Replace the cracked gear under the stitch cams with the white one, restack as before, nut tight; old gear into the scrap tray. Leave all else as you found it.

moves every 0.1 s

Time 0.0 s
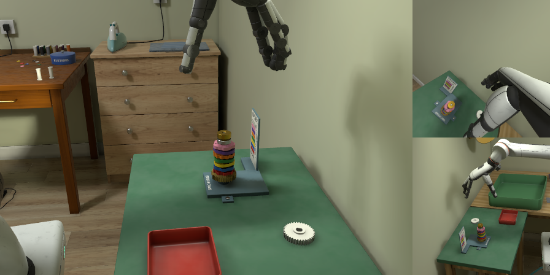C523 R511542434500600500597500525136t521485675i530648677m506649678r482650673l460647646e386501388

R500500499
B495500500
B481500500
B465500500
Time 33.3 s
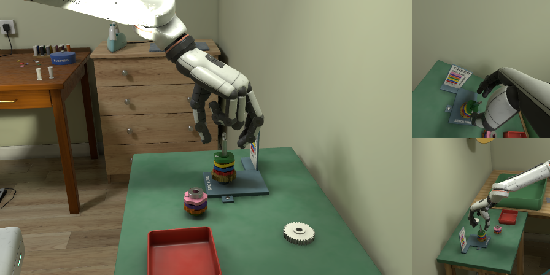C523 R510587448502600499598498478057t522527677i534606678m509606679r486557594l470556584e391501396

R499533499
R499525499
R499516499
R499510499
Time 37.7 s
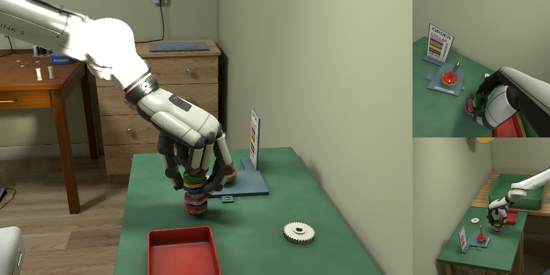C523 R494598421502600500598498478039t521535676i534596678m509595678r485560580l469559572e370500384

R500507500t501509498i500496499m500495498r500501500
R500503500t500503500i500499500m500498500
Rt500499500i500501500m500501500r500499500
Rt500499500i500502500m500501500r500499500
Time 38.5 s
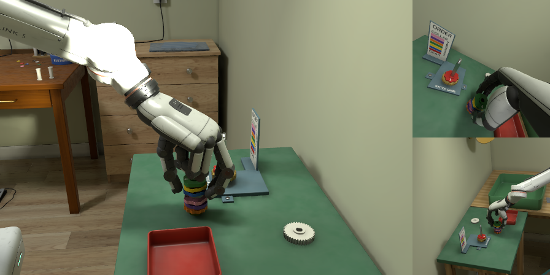C523 R494599421502600500598498478050t521530677i534602678m509601678r486559581l469559573e371500384

Rt500496500r500498508l501497507
Rr500499506l501499504
Rr500500504l502497505
Rr500500503l501498504
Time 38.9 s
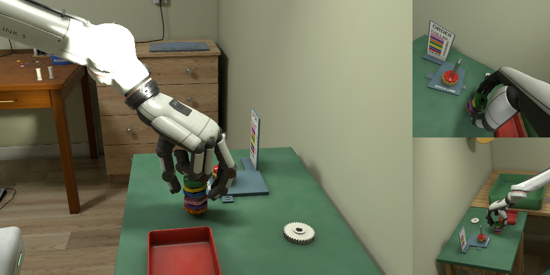C523 R494600421502600500598498478056t521527677i534605678m509606678r486557588l470555580e371500384

Rr500500503l501498504
Rr500500503
Rr500500503l500501502
Rr500500503
Rl500501502
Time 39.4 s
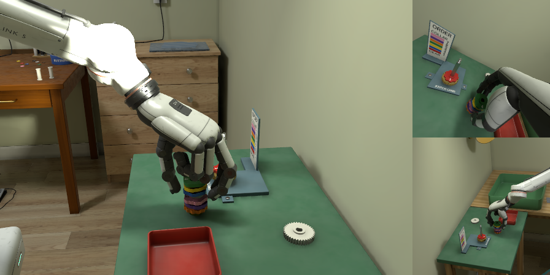C523 R494600421502600500598498478057t521527677i534605678m509606678r486557593l470555584e371500384

R499498500
R499491500
R500481499
R500470499
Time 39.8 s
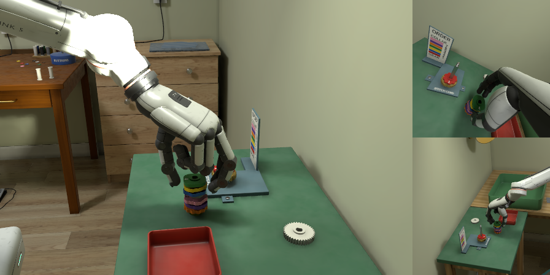C523 R494594421502600500598498478057t521527677i534605678m509606678r486557594l470555585e369500384

R501462501
R504459508
R509462516
R515472527
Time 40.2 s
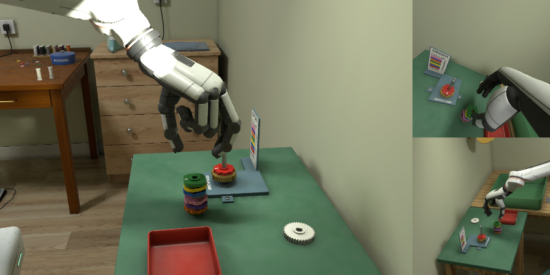C523 R497577426503600500598497478057t521527677i534605678m509606678r486557594l470555585e369500383

R521483536
R523494540
R523500540
R519503533
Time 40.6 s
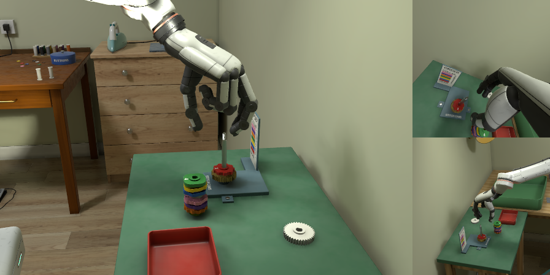C523 R506575443502600499598498478057t521527677i534605678m509606678r486557594l470555585e383500390

R514506525
R508509513
R503515505
R500523500
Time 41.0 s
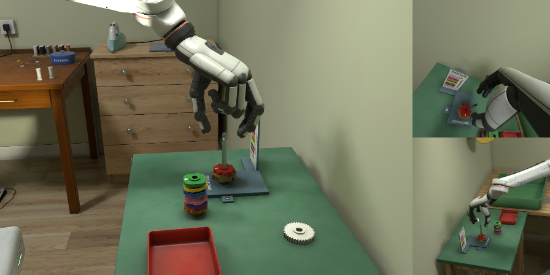C523 R510580448502600499598498478057t521527677i534605678m509606678r486557594l470555585e389501395

R500532499
R500538499
R499539499
R499531499
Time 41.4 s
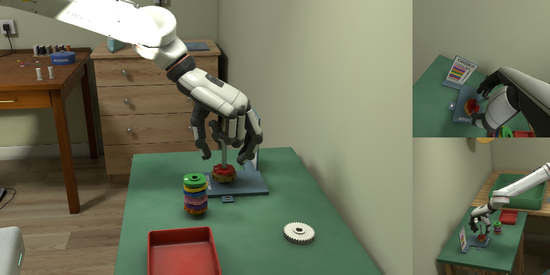C523 R510597448502600499598498478057t521527677i534605678m509606678r486557594l470555585e392501397

R499522499
R499514499
R499510499
hold
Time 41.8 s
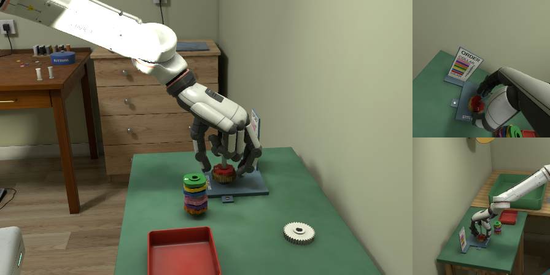C523 R510603448502600500598498478057t521527677i534605678m509606678r486557594l470555585e394502398

hold
hold
Rt500506500i500494500m500493500
Rt500511500i500489500m500488500
Rt500512500i500488500m500488500
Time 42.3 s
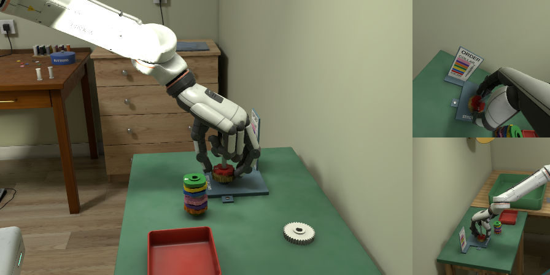C523 R510603448502600500598498478045t521533677i534600678m509599678r486557594l470555585e394502398

Rt500499500i500495500m500494499
R500500499t501502499i499499499m499498498
Rt501508498i499498499m499497498r500501497l500500497
Rt501514497i499496499m500495498r500500496l501501496
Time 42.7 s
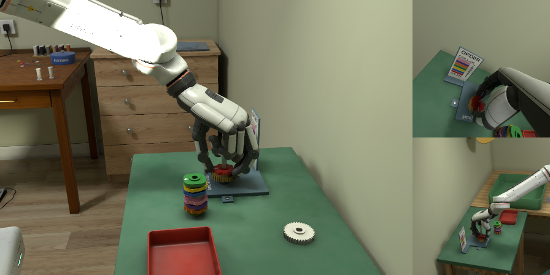C523 R510603448502600500598498478042t521533677i534597678m509596678r486557593l470555584e394502398

Ri499495499r500500496
Rt501513498i499494499m500494499r500500496l501501496
Rm500494498r500500496
Rr500500496l501501497
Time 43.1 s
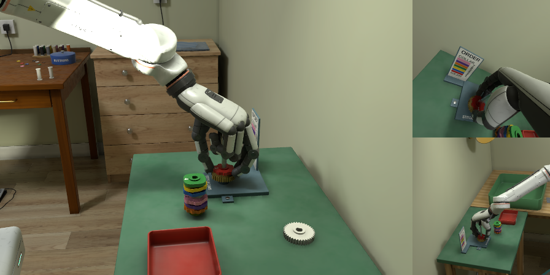C523 R510603448502600500598498478040t521534677i533596678m509596678r486557588l470557579e394502398

Rr500501496l500501497
hold
R499496499r499501496l500501497
R499490499
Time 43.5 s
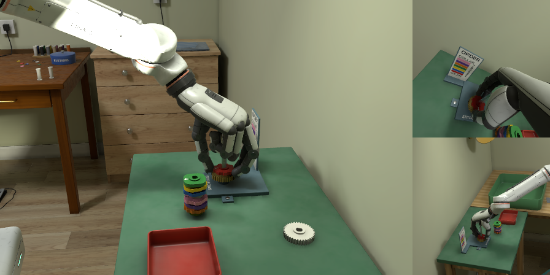C523 R510602448502600500598498478040t521535677i534596678m509596678r486558583l470558575e394502398

R500481499t500512497r499501497l500501497
R500473499
R500466499r500502498
R499462499
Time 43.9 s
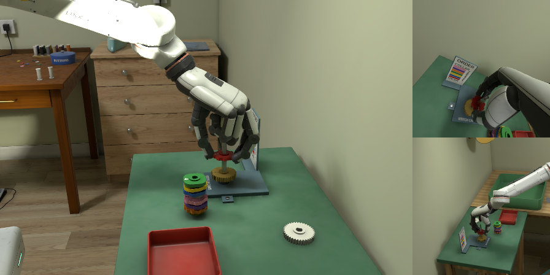C523 R510592448503600500598497478040t521534676i533596678m509595678r486559580l469559573e391501396

R499463499
R500468499
R499476498
R498484497
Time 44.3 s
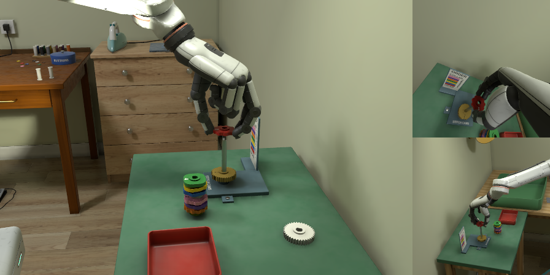C523 R510579448503600500598497478040t521535676i533596678m509595678r486560580l469559572e389501394

R495489492
R491492484
R486494476
R482497469
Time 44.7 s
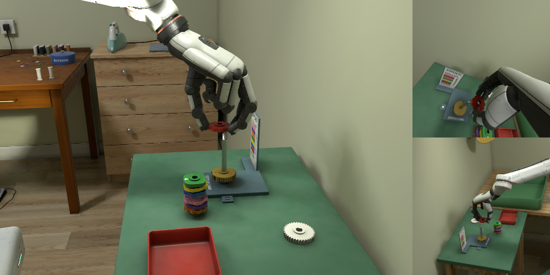C523 R506575442502600500598498478040t521535676i533596678m509595678r486560580l469559572e383500391

R480500463
R478504460
R480510463
R483518471
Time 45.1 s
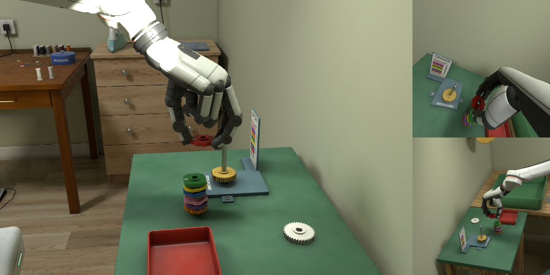C523 R497577426503600500598497479040t521535676i533596678m509595678r486560580l469559572e370500384

R489523481
R494525490
R498522495
R499517498
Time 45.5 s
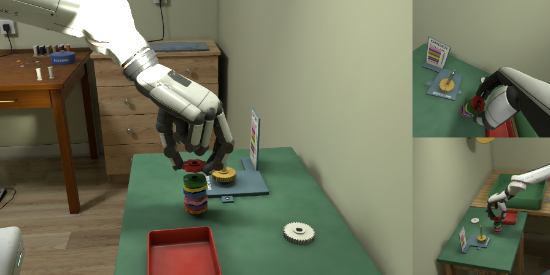C523 R494588421502600500598498479040t521535676i533596678m509595678r486560580l469559572e367501383

R500510500
R500508500
R500505500t500506499i500497499m500497499
Rt500501500i500499500m500499500
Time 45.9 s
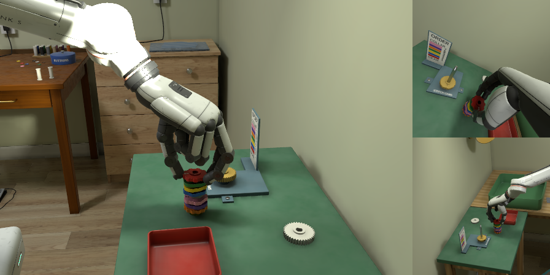C523 R494592421502600500598498478040t521534676i534596678m509596678r486560580l469559572e368500383

Rt500499500i500501500m500501500
Rt500499500i500502500m500502500
Rt500498500i500503500m500503500
Rt500498500i500503500m500503500
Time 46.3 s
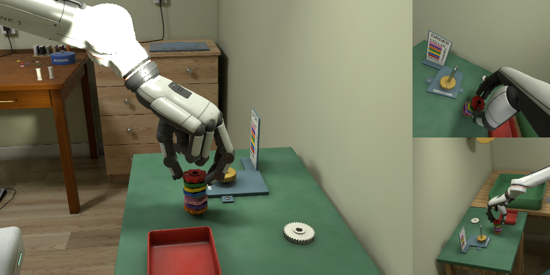C523 R494592421502600500598498478045t521532676i534599678m509598678r486560580l469559572e368500383

Rt500494500i500507500m500508500r500500504l500500503
Rt501496500r500498505l500499505
Rr500496506l501496506
Rr500498507l501497507
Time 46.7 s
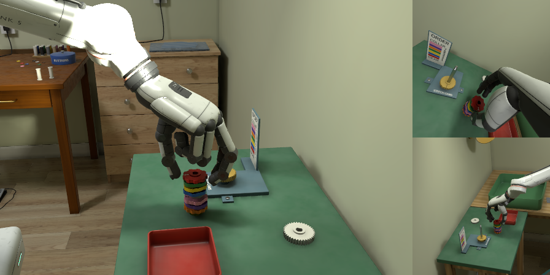C523 R494592421502600500598498478056t521528676i534606678m509606678r486557586l469556578e368500383

Rr500499506l500500504
Rr500501505l500501504
Rr500500503l501500503
Rr500500503l501500502
Rl501499501
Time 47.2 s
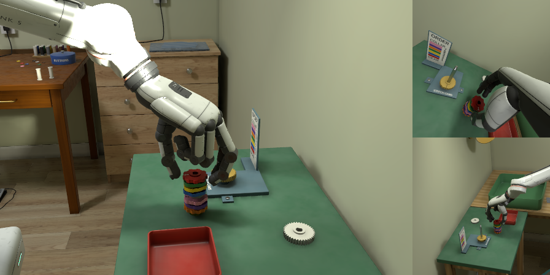C523 R494592421502600500598498478057t521527676i534606678m509606678r486557593l470556584e368500383

R499494499t500496500i500504500m500504500
R499485499
R501475502
R504468507
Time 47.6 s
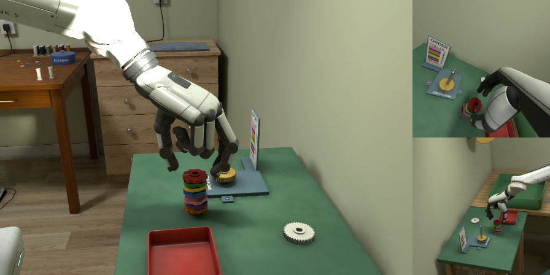C523 R494586421503600500598497478064t521524676i534609678m509610678r486557594l470555584e367501383

R509468516
R516474528
R522485538
R525495543
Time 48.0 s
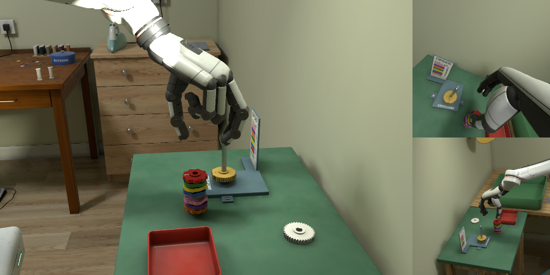C523 R501575432502600499598498478064t521524676i534610678m509610678r486557594l470555584e376500386

R523501541
R519504534
R512507522
R506511511
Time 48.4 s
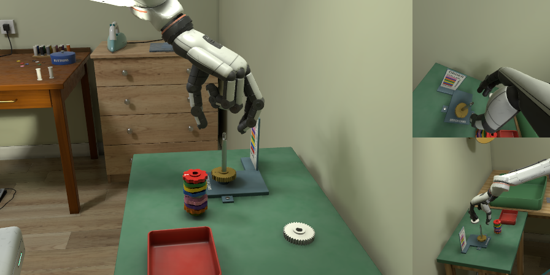C523 R509576447502600499598498478064t521524676i534610678m509610678r486557594l470555584e388501394

R502519504
R500529500
R500538499
R500543498
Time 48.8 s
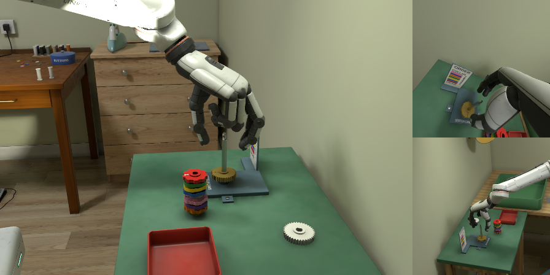C523 R510588449502600499598498478064t521524676i534610678m509610678r486557594l470555584e391501396

R499540498
R499530499
R499520499
R499513499
